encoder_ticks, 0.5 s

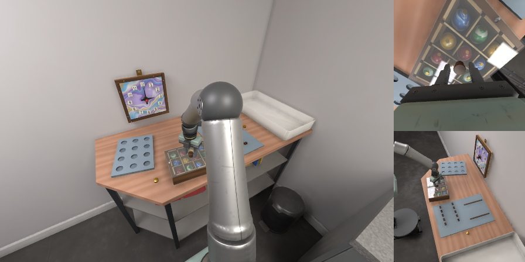R joints 22 31 8 103 -6 46 44, 533 -134 92, 0 0 -100, -82 -58 0, 45. Torso joints 530. Camera 8 109 704, 69 -37 -62, -47 -88 0
2296,2399,2144,3224,1979,2574,2553,45,530

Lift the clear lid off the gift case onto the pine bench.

2296,2391,2144,3222,1981,2583,2554,0,530
